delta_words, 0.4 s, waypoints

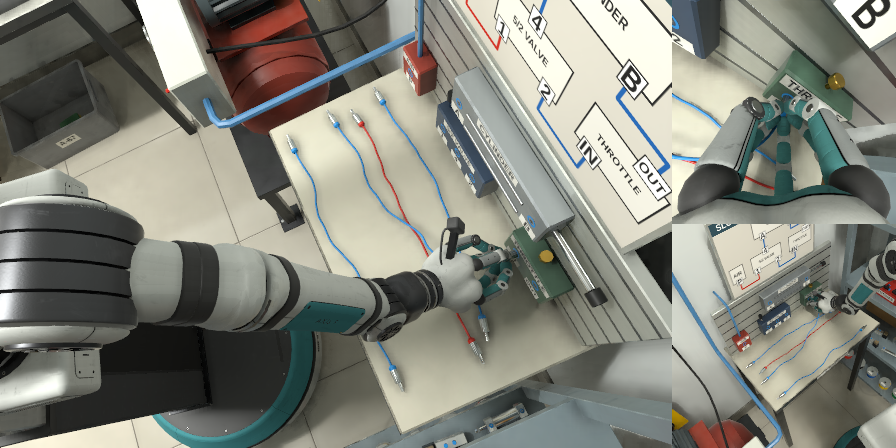R 143 786 157, 77 53 36, 24 27 -93, 8, tips 0 -12 147, 11 -4 147, 7 10 147, -8 10 147, -12 -4 147. Camera 884, -15 95 28, 99 16 0

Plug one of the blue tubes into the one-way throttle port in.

R left 3 up 1 tipright 1 close 8t500502499i499500500m499499500r501492497l512508493
